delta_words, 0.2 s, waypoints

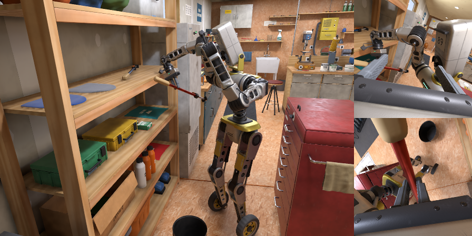R -8 362 1631, 37 87 -34, -76 49 43, 17. L 151 94 1353, 0 7 100, 99 -13 1, 110. Camera 1539, -1 34 94, 100 2 0

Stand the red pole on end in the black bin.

R right 8 down 49 near 11 tipnear 9 tipleft 1 close 17 L right 0
